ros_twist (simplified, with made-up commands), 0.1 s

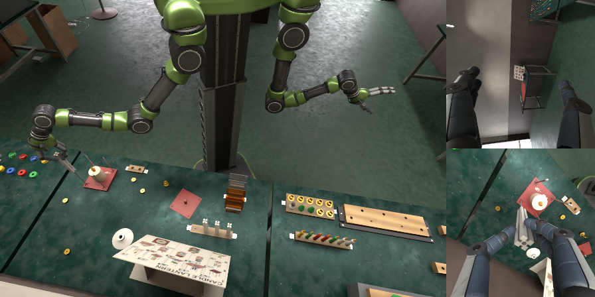R 20 -851 292, 1 1 -100, -21 98 1, 12, tips 0 -15 145, 12 14 146, -12 14 146. L 339 662 412, 49 86 -14, -7 -12 -99, 126, tips 0 75 145, 12 -74 147, -12 -74 147. Base. Camera 818 -401 1176, -53 24 -81, 38 92 3

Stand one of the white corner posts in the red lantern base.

right_twist: {linear: {x: 0.003, y: -0.001, z: -0.046}, angular: {x: 0.00, y: 0.00, z: 0.00}}
right_gripper: {position: 0.000}
right_thumb: {thumb_x: 0.000, thumb_y: 0.000, thumb_z: 0.000}
right_index: {index_x: 0.000, index_y: 0.000, index_z: 0.000}
right_middle: {middle_x: 0.000, middle_y: 0.000, middle_z: 0.000}
left_twist: {linear: {x: 0.000, y: 0.000, z: 0.000}, angular: {x: 0.00, y: 0.00, z: 0.00}}
left_gripper: {position: 0.126}
left_thumb: {thumb_x: 0.000, thumb_y: 0.000, thumb_z: 0.000}
left_index: {index_x: 0.000, index_y: 0.000, index_z: 0.000}
left_middle: {middle_x: 0.000, middle_y: 0.000, middle_z: 0.000}
cmd_vel: {linear: {x: 0.000, y: 0.000}, angular: {z: 0.00}}
